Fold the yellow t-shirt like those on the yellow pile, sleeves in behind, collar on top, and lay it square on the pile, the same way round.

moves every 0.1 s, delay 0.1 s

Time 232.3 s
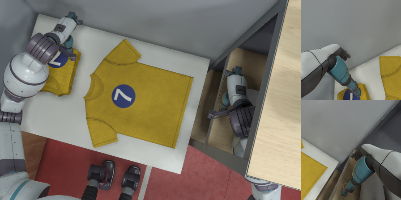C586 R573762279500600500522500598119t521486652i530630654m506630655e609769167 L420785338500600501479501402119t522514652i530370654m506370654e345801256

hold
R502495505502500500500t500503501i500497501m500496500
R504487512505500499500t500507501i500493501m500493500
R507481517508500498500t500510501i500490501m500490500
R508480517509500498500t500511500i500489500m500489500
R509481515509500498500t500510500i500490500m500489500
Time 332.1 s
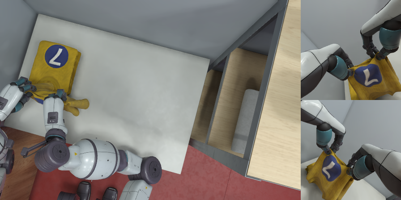C586 R414763268494594533499467594001t525548652i533570654m506570653e495803198 L384763278517593531467535412003t518451652i528429654m505427655e329822205

R491499500e506489506 L490500498
R497500500500499501500e503496501
L500500500500499500500
R501499500
hold
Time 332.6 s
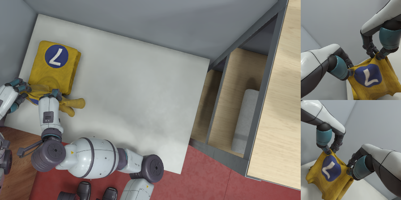C586 R411763268493594533497467594001t525548652i533570654m506570653e496799200 L381763277516594531469535411003t518451652i528429654m505427655e327822205

L500500500
hold
hold
hold
hold
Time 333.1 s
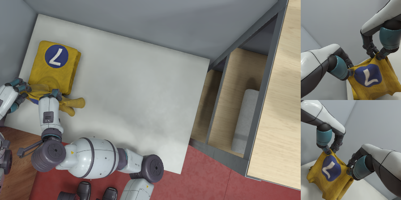C586 R411763268493594533497467594001t525548652i533570654m506570653e496799200 L381763277516594531469535411003t518451652i528429654m505427655e327822205

hold
hold
hold
hold
hold
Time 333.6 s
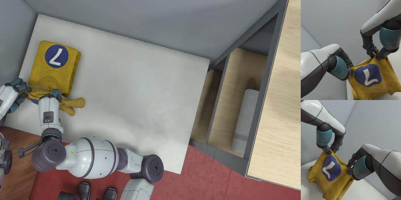C586 R411763268493594533497467594001t525548652i533570654m506570653e496799200 L381763277516594531469535411003t518451652i528429654m505427655e327822205

hold
hold
hold
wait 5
Le514504499
Le527507499
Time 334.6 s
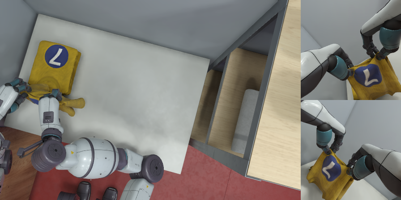C586 R411763268493594533497467594001t525548652i533570654m506570653e496799200 L381763277516594531469535411003t518451652i528429654m505427655e327822205

Le532508499
L501499500500500500500e525505499
Le512502500
hold
hold
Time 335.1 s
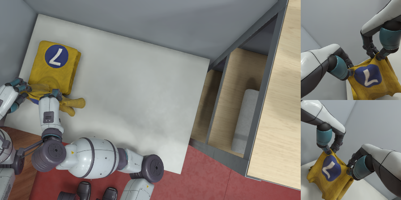C586 R411763268493594533497467594001t525548652i533570654m506570653e496799200 L381763277517594531469535412003t518451652i528429654m505427655e339825204

hold
hold
hold
hold
R492500500500499499500 L491500499
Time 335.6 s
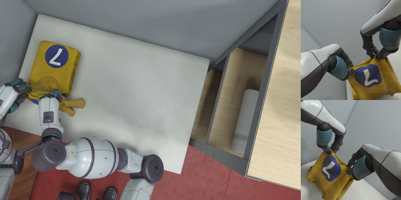C586 R411763268493594533497467594001t525548652i533570654m506570653e496799200 L381763277516594531469535411003t518451652i528429654m505427655e339825204

R484501500e497490509 L483501498500499500500
R480501499499498500500e502484512 L479501498499498500500e477499496
R481501499e500486510 L480501499e465495497
R483501499e500487510 L482501498499499500500e460493495
R484502500499498500500e503484510 L483502498499498500500e461493494
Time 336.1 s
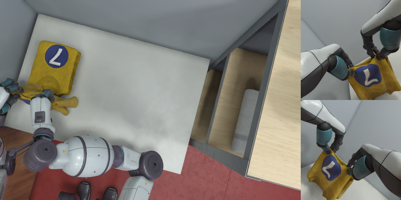C586 R403764268493594532495468594001t525548652i533570654m506570653e496794204 L372764276515594530470534411003t518451652i528429654m505427655e329824203

R486501500e503484509 L485502498e467494493
R484502499e502488507 L479502499e471494494
R491499498500500499500e500501500 L491499498500500499500e501500500 B500500500
B500501500
L492502499 B500500500
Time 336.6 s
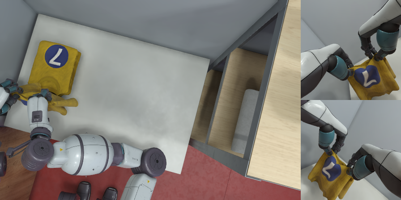C586 R402764269492595531495469595001t525548652i533570654m506570653e497788208 L372764276515594529470533410003t518451652i528429654m505427655e319822201

hold
hold
L494500500500500499500
Le509503501
Le516504501
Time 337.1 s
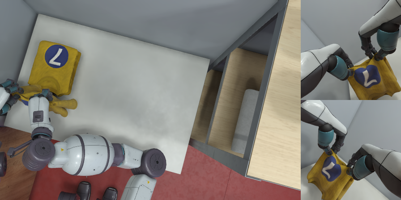C586 R402764268492595531494468595001t525548652i533570654m506570653e497789207 L373764276515594529470533410003t518451652i528429654m505427655e319822201

Le519506500
hold
hold
R498499501
hold
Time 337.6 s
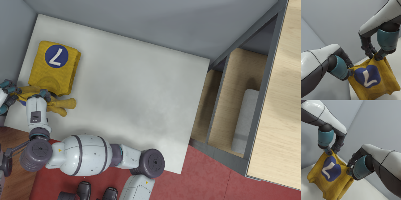C586 R400764268493595531494468595001t525548652i533570654m506570653e497789207 L371765275516594529470533410003t518451652i528429654m505427655e325824201

L499501501 B500500500
hold
hold
hold
hold
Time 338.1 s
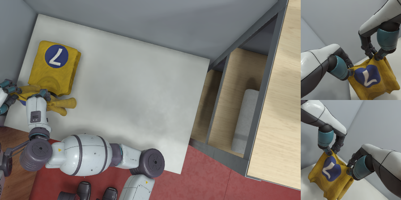C586 R400764268493595531494468595001t525548652i533570654m506570653e497789207 L371765276516594529470533410003t518451652i528429654m505427655e325824201

hold
hold
hold
hold
hold
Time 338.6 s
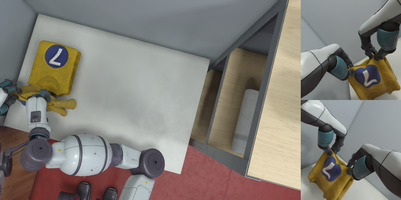C586 R400764268493595531494468595001t525548652i533570654m506570653e497789207 L371765276516594529470533410003t518451652i528429654m505427655e325824201

hold
hold
hold
hold
hold
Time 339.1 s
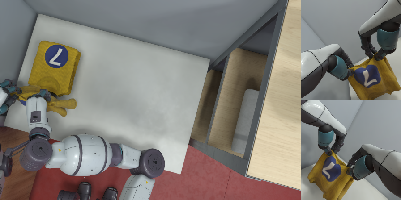C586 R400764268493595531494468595001t525548652i533570654m506570653e497789207 L371765276516594529470533410003t518451652i528429654m505427655e325824201

hold
B500499501
B501495504
B501490509
B501485514
B502481518
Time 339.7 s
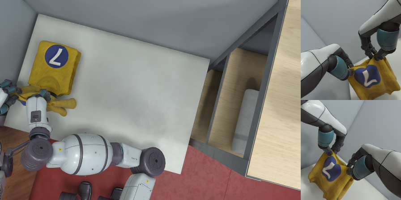C586 R400764268492595531493469595001t525548652i533570654m506570653e497789208 L371765275515594529472533410003t518451652i528429654m505427655e326824200

B503477521
B504473523
L502500501 B504469526
B505466529
B505464532
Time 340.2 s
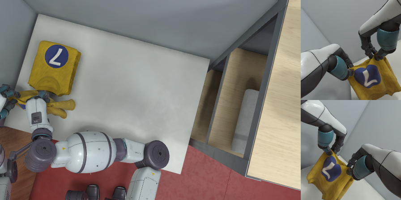C586 R400764266490595530484468594001t525548652i533570654m506570653e502789214 L370765271513594531480533408003t517451652i528429654m505427655e332824193

B505463533
B505463533
B505463533
B505463533
B505464533
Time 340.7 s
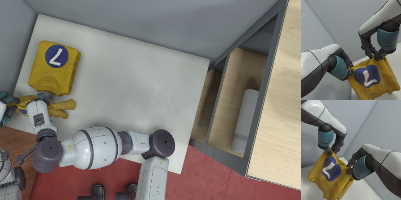C586 R400764264486595529473468591001t526548652i533570654m506570653e508789225 L370765265509594532491533406002t517451652i528429654m505427655e342824183

B505466531
B504468528
B503471525
B503475523
B503479520
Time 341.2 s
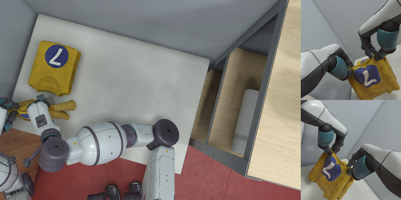C586 R401764262483595527463468588001t526548652i533570654m506570653e512789235 L371765259505594533501533406002t517451651i528429654m505427655e351824175

B502483515
B501487511
B501492507
hold
hold
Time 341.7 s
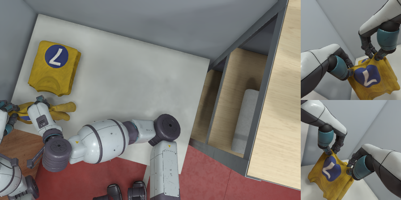C586 R401764261482595526459468586001t526548652i533570654m506570653e513789240 L371764257504594533506533406002t517451651i528429654m505427655e356824171

hold
hold
hold
hold
hold
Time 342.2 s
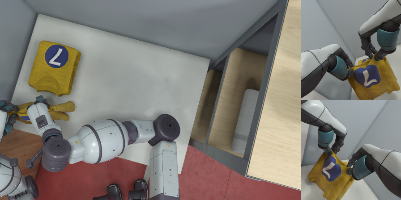C586 R401764261482595526460468586001t526548652i533570654m506570653e513789240 L371765257504594533506533406002t517451651i528429654m505427655e356824171

hold
hold
hold
hold
hold
